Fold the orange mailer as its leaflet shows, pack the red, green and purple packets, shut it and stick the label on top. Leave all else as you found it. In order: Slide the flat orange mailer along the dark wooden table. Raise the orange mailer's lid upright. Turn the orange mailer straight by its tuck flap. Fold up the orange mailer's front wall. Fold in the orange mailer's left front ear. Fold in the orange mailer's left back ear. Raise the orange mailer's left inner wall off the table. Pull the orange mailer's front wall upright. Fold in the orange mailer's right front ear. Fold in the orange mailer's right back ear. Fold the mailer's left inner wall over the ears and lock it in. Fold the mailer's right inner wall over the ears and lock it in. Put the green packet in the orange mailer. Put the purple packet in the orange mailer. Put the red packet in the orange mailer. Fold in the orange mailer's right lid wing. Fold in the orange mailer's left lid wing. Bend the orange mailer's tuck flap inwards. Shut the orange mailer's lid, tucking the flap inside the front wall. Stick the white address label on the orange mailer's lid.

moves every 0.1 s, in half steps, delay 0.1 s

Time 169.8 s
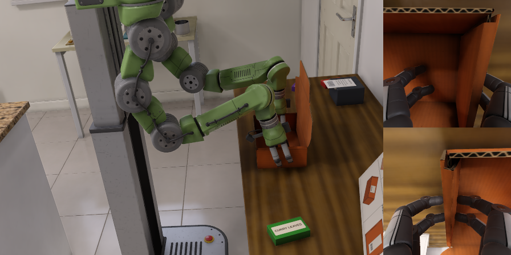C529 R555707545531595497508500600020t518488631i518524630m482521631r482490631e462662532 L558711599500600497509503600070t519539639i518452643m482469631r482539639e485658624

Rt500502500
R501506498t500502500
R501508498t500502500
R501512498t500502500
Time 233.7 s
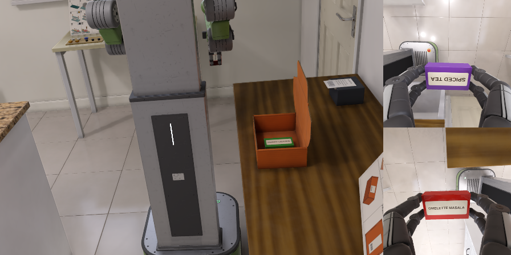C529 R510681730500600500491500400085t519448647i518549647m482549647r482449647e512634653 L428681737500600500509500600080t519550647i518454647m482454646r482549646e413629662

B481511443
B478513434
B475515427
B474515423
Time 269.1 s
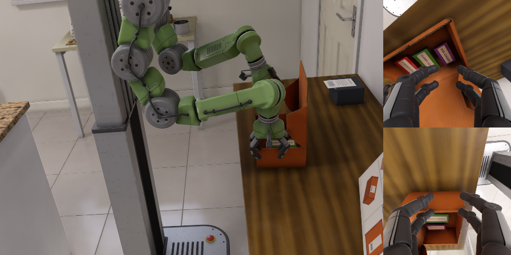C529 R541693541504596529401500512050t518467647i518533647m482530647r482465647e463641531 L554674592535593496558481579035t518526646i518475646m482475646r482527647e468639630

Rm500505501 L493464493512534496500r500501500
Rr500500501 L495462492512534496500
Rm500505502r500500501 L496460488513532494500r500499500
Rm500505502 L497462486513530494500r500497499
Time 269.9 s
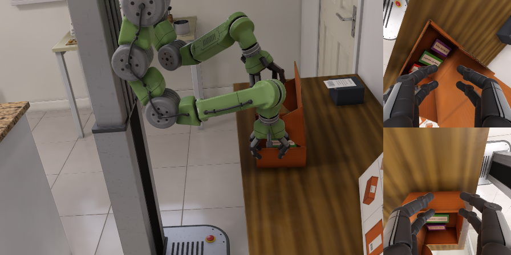C529 R542693541504596529401500512050t518467647i518533647m482532646r482466647e463641531 L552661589540591496581467548036t518526647i518474646m482474647r482527646e468636630

hold
Rm500506502
R496504500
R498482496m500506502
R510460492497498501500r500501500
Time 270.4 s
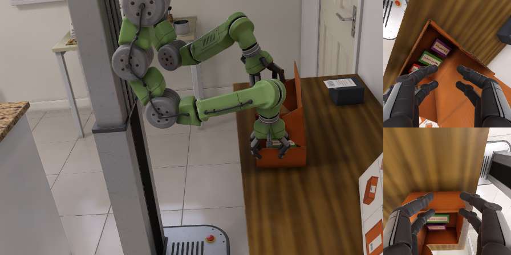C529 R541693540503596529401500512050t518467647i518533647m482534647r482466647e463641531 L552662589540591496581467548036t518526647i518474646m482474647r482526646e468636630

R531444488m500500499
R537450501m500497499
R533464527m500496499
R513486532
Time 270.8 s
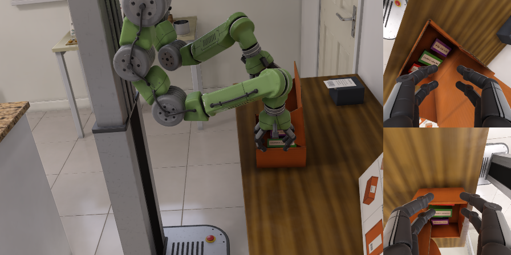C529 R547683540503596528401500512050t518467647i518533647m482535647r482467647e471639531 L552662589540591496581467548036t518526647i518474646m482474647r482526646e468636630

R493506507
R473524491r500500499
R462538493
R466544502
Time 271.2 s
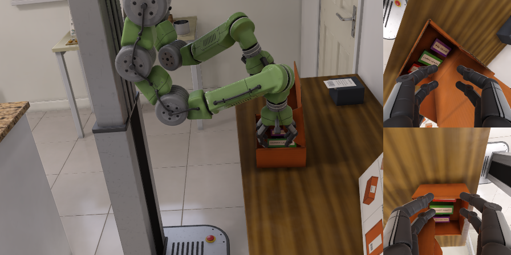C529 R545686542503596528401500511050t518467647i518533647m482534647r482467647e467640531 L553662589540591496581467548036t518526647i518474646m482474647r482526646e468636630

R481542505
R492536505
R498528503
R497520501m500499500
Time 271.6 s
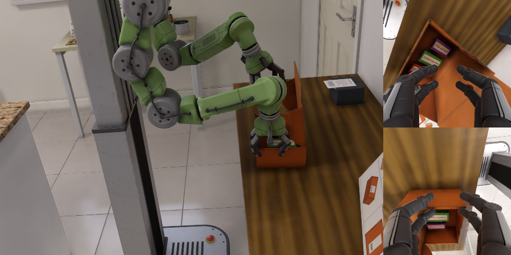C529 R542693542503596528401500511050t518467647i518533647m482534646r482467646e464641531 L552662589540591496581467548036t518526647i518474646m482474647r482526646e468636630

R497520501r500499501
hold
Rm500497502
Rr500499502
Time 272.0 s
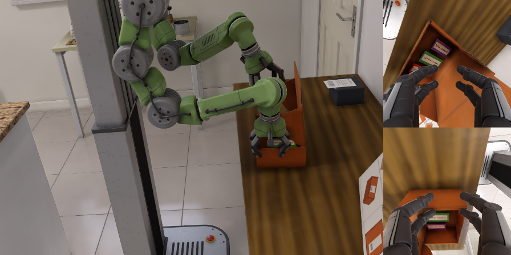C529 R542693542503596529401500511050t518467647i518533647m482535645r482468646e464641531 L552662589540591496581466548036t518526647i518474646m482474647r482526646e468636630

Rm500496502 L502490497502508501500
L502472492509520501500
R495520501m500495502r500498502 L502456489513528501500
L503452488513530501500
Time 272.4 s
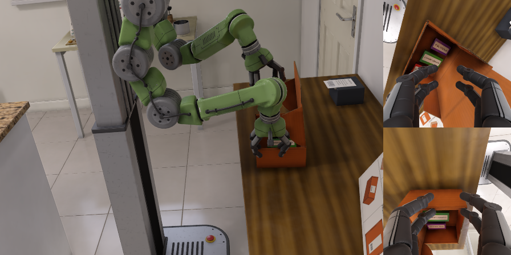C529 R542693542504596529401500511050t518467647i518533647m482535646r482468646e464641531 L552656587540592496586465537036t518526647i518474646m482474647r482526646e471634628

Rm500495502r500498502 L503452488513530501500
L504454486513532501500
L504454486513532501500
Rm500495501r500498501 L503456488513532501500
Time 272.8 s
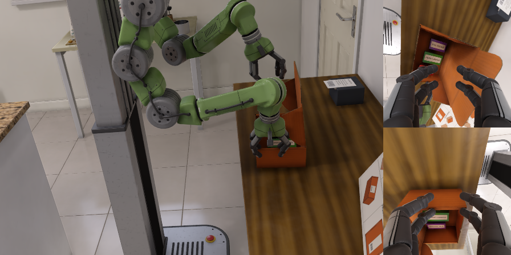C529 R542693542504596529401500511050t518467647i518533647m482534647r482467647e464641531 L552647585538592496592463513036t518526647i518474646m482474647r482526646e475628625

L503458488513532501500
L503458488513530501500
Rm500494501 L522456487509522505500
Rr500498501 L554456488505512510500
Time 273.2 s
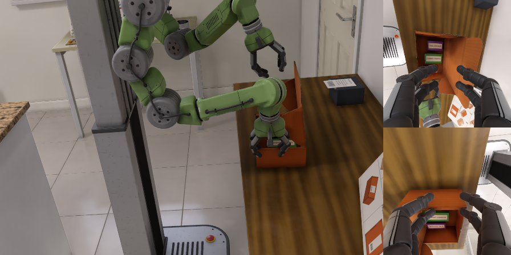C529 R542693542504596529401500511050t518467647i518533647m482534647r482467647e464641531 L553638582536593496593464491036t518526647i518474646m482474647r482526646e479621622

L576466490502504515500
Re495504501 L582484492502500515500e575450466
L569510495500500512500
L548538499500500507500
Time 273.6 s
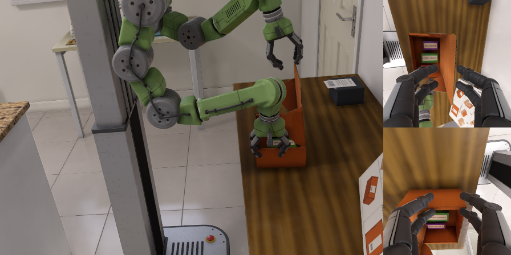C529 R542693542503595530401500511050t518467647i518533647m482534647r482467646e464641531 L567634580526597497596474489036t518526647i518474646m482474647r482526646e494612615

L528554501500498504500
L512554500
Rm500494501 L504540500
hold
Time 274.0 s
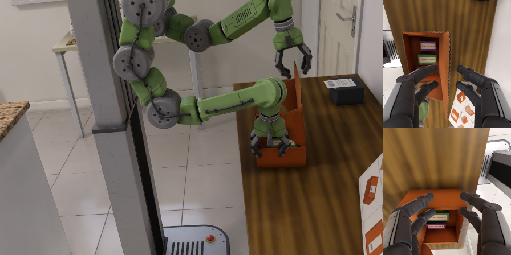C529 R542693542503595530401500511050t518467647i518533647m482534647r482467646e464641531 L570644580524597498597476489036t518526647i518474646m482474647r482526646e495617615

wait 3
Rm500493501
L503502502
L505504503
hold
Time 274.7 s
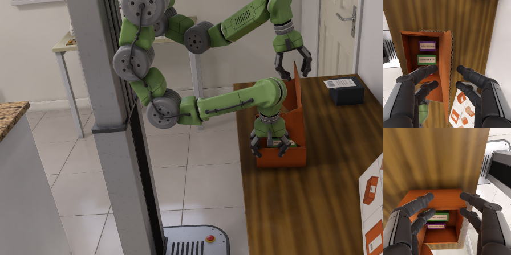C529 R542693542503595530401500511050t518467647i518533647m482534647r482467646e464641531 L571644580524597498596476489036t518526647i518474646m482474647r482526646e495617615

hold
hold
L502502501499500486500t500495500i500505500m500505500r500496500
L502504501497500470500
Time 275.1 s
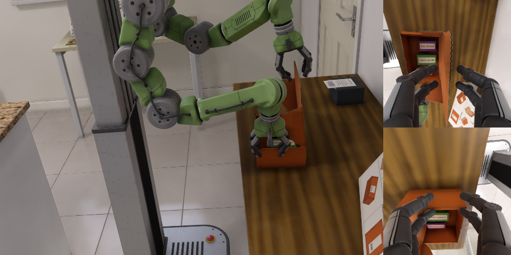C529 R542693542503595530401500511050t518467647i518533647m482534647r482467646e464641531 L571645580527596497596473490034t518525647i518475646m482475647r482526646e494618616

Rr500498502 L506506501496502465500t500495500m500505500r500496500
L512508500496500465500t500495500i500505500m500505500r500496500
Rm500493501 L517510499496500465500t500495500i500505500m500505500r500496500
L515512498495500462500t500495500m500505500r500496500
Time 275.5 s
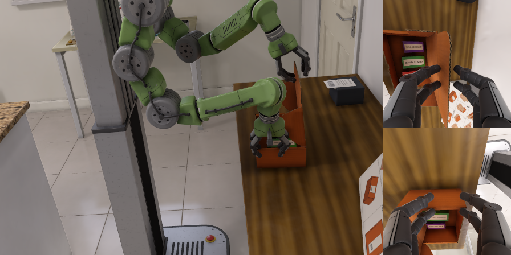C529 R542693542504596529401500511050t518467647i518533647m482533647r482467647e464641531 L573646580551586495586449490021t518518647i518481646m482481647r482520646e485628620

L510512499495500462500t500495500i500505500m500505500r500496500
L502514501497500463500t500495500i500505500m500505500r500496500
L496516502496500465500t500495500m500499500r500496500
Rm500493500r500499501 L493518503496500465500t500501500i500499500r500496500
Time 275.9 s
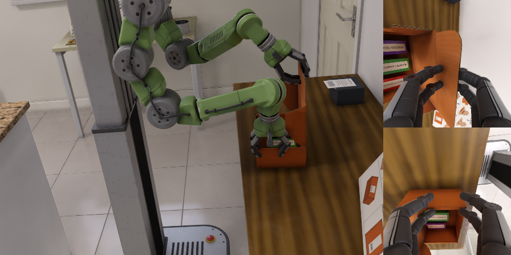C529 R542693542504595529401500511050t518467647i518533647m482533647r482467647e464641531 L574647580571570493569428492012t518514647i518486646m482486647r482516646e473635626

Rm500493500 L496522502495500462500r500496500
L496524502495500462500t500501499r500496500
L496528502497500463500t500498499r500496500
L498530503497500463500t500498499r500496500
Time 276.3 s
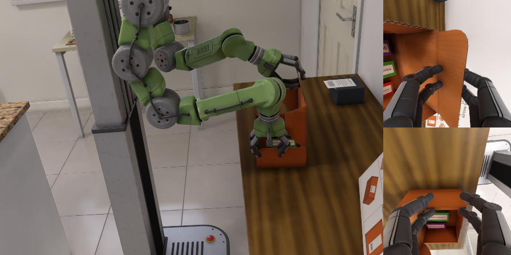C529 R542693542504596529401501511050t518467647i518533647m482533647r482466647e464641531 L573650580587549491549413494018t518517647i518483646m482483647r482512647e463639635

L501534503497500463500t500497499i500502499m500503499r500498499
L501538503495500462500t500493497i500509497m500509497r500491496
L503542502497500463500t500489496i500515495m500514495r500485493
L504550500498500466500t500489496i500513495m500513495r500483492
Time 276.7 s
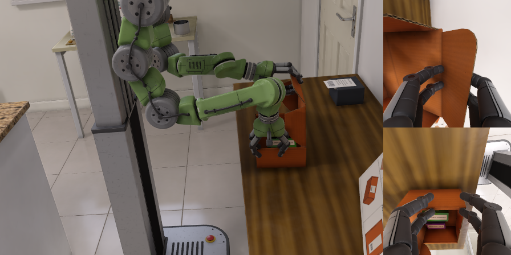C529 R542693542504596529401501511050t518467647i518533647m482533646r482466647e464641531 L572654580596527490527404497009t518513645i518489644m482489644r482510645e458640640

Rr500501500 L511556502497500470500i500508497m500507498
L514562499499500478500i500506497m500506498r500486494
Rm500495501 L513554501502500489500i500503499m500503499
Rr500503500
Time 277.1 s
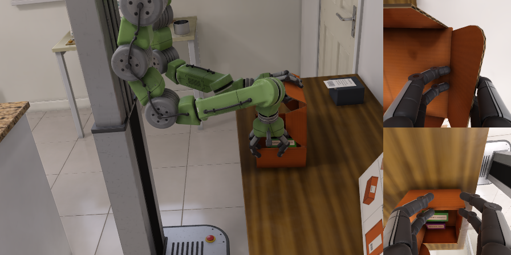C529 R541693542504596529401501511050t518467647i518533647m482531646r482465647e464641531 L573659580599506488506400500003t519518647i518499640m482499641r482518647e458643640

Rm500496501 L507536504r500477491
Rr500504500
Rm500496501
Rm500497501r500504501 Lr500477491
L504518505504498512500t500493498r500489497
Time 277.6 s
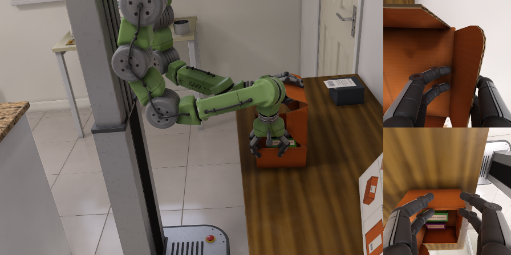C529 R541693542504596529401500511050t518467647i518533647m482532646r482465646e464641531 L573659580599505488505400500004t519519648i518499640m482499641r482519648e458644640

Rr500505501 L501496505505498519500t500501500r500499500
Rm500497502 L500484504505498526500i500499500m500499500r500501500
L501478503505498531500t500503500i500498500m500498500r500502500
L501480503504500535500t500503500i500497500m500497500r500503500
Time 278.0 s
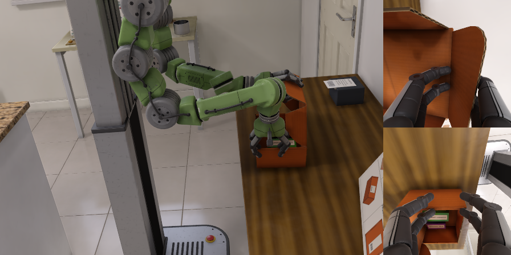C529 R542693542504596529401500511050t518467647i518533647m482534646r482467646e464641531 L572658580598515489515401498004t519519647i518499640m482499641r482519648e457642641

L499484502506500536500t500504500i500496500m500496500r500504500
Rm500494501 L497486501506500536500i500487503m500487503r500504499
L497488501504500535500t500500499i500484504m500484504r500502499
L497488501503500537500i500486504m500487504r500500499
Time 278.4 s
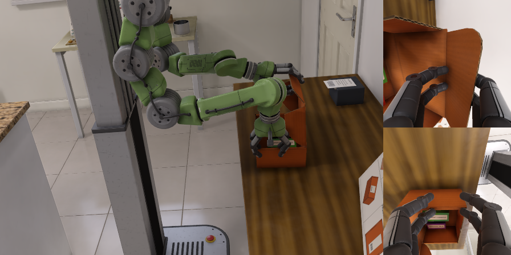C529 R542693542503596529401500511050t518467647i518533647m482534647r482467647e464641531 L571654580590542490542409495018t519524648i518490642m482490643r482523647e460639638

Rm500494501 L497486501505500538500i500492503m500492503r500499500
L496482500505500538500r500499500
Rr500502500 L495478501506500536500r500499500
L496476500505500538500
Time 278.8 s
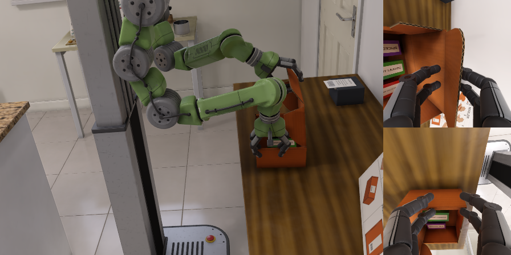C529 R542693542504596529401500511050t518467647i518533647m482534647r482467647e464641531 L569652580576564492564423493028t519522647i518479646m482479646r482523647e467636631

Rm500493501 L499476502505500538500
L502476501505500538500m500499500
L502478501505500538500i500499500
L502482501502498527500
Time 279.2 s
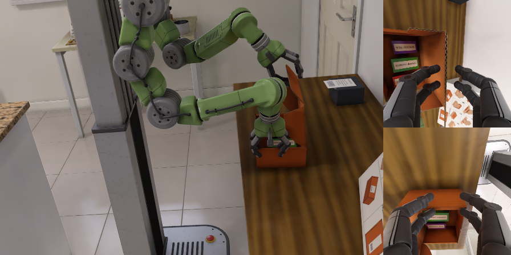C529 R542693542503596529401500511050t518467647i518533647m482534647r482467646e464641531 L568647580557582494581443490028t519522647i518479646m482478646r482523647e479630623

L502492501501498514500
L502500501
Rm500493501
Rr500502501 Lr500498499
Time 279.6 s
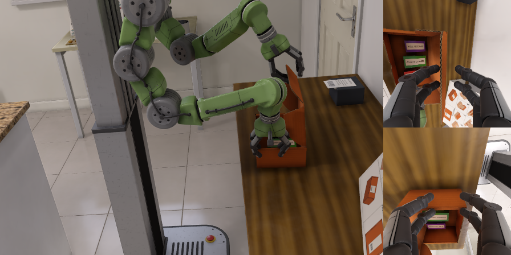C529 R542693542503596529401500511050t518467647i518533647m482534647r482467646e464641531 L568645580549587495587451490029t519522647i518478646m482478646r482523647e482628621

L500502500499500497500t500495500i500505500m500504500r500494499
Rm500492501 L497506501500500496500r500494500
L495508501500500493500t500495500m500504500
L496508502500500493500t500495500i500505500m500505500r500496500
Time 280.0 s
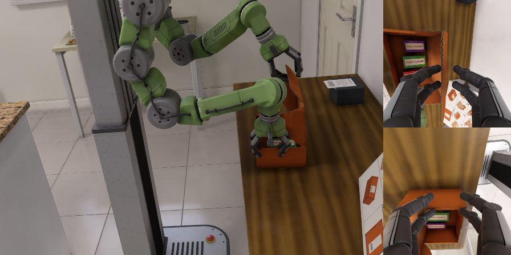C529 R542693542503595530401500511050t518467647i518533647m482534647r482467647e464641531 L567646580552585495585448490020t519518647i518482646m482481646r482517647e480629622

Rm500492500 L496506502498500492500t500495500i500505500r500495500
L497506501498502492500t500495500m500505500r500495500
Lt500495500i500505500m500505500r500495500
L502502501499500497500t500495500i500505500m500505500r500495500
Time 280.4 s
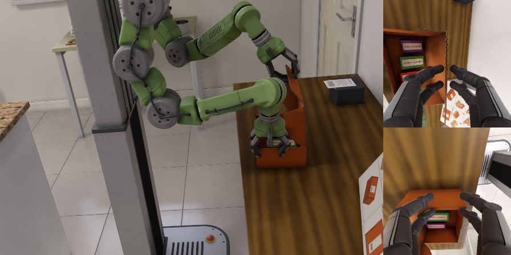C529 R542693542504596529401500511050t518467647i518533647m482533647r482467647e464641531 L566646581556583494582444490008t519511647i518487646m482487646r482512647e476631624

Lt500495500i500505500m500505500r500495500
Lt500495500i500505500m500505500r500495500
Lt500496500i500505500m500505500r500495500
Lt500499499i500501499m500501499r500498499
Lt500493496i500510495m500510495r500490495
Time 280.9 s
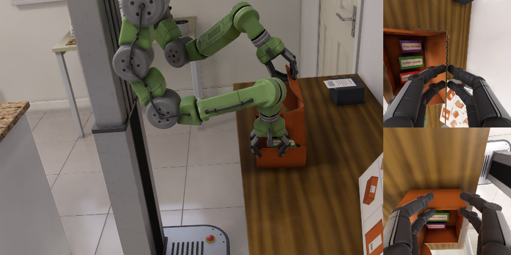C529 R542693542504596529401500511050t518467647i518533647m482533646r482467647e464641531 L566646581557582494582443491000t519507647i518491647m482491647r482507647e476631624

Lt500487493i500518490m500518490r500482490
Lt500484492i500523488m500522488r500478488
L507502500501500498500t500485493i500522489m500521489
Rm500491501 L524502498501500491500t500486493i500521489m500520490r500480489
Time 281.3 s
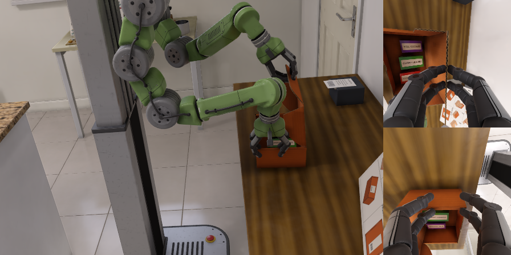C529 R542693542504596529401500511050t518467647i518533647m482534646r482467647e464641531 L566646581557582494581443491000t519505646i518492646m482492646r482506646e476631624

Rm500491500 L539504498498500485500t500487493i500520490r500481490
L534506498497500477500m500519490
L522508499496500472500m500519491r500482490
L511514502497500467500i500519490m500518491
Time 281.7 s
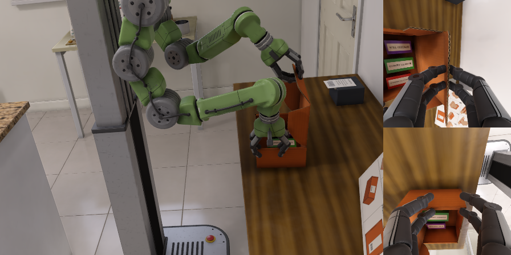C529 R542693542504595529401500511050t518467647i518533647m482533646r482467647e464641531 L572647580568573493572431491000t519506646i518493646m482493645r482506646e474634626

L506518501496500465500
L503522502496500465500t500487493i500518491m500517492
L502526504494500464500
L501530503495500462500
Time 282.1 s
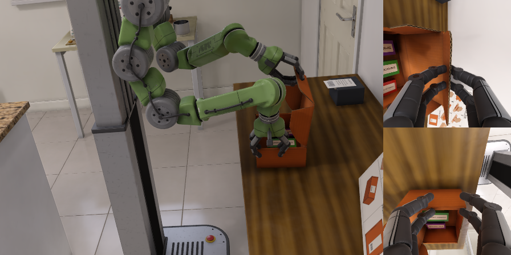C529 R542693542504596529401501511050t518467647i518533647m482533646r482466647e464641531 L573649580584554491553416494000t519507646i518493645m482493645r482507646e465638633

Rr500503500 L498534503497500463500
Rm500492501 L497536505496500465500i500516492m500516493
L497540505496500465500
L500546504496500465500
